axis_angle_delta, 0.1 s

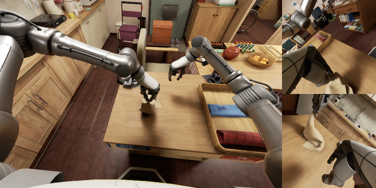R 692 -176 122, -1 -1 -100, -17 98 0, 20, tips 14 26 134, 16 77 136, 6 47 80, -11 44 71. L 485 -13 165, 1 0 -100, 26 97 0, 0, tips 17 -42 134, 18 -56 136, 7 -48 68, -11 -47 60. Base. Camera 133 5 638, 63 4 -78, 7 -100 0

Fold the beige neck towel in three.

right position: 0.3 0.6 0.1; rotation: 0.03 -0.28 0.96 1.6; gripper: 2.1; thumb: 0.0 0.0 0.0; index: -0.1 0.1 0.0; middle: 0.0 0.0 0.0; ring: 0.0 0.0 0.0
left position: -0.5 1.1 -1.6; rotation: 0.01 0.05 -1.00 1.5; gripper: 0.0; thumb: 0.5 -3.8 -2.0; index: 0.8 3.7 -2.2; middle: 0.0 0.0 0.0; ring: 0.0 0.0 0.0
base: 0.0 0.0 0.0
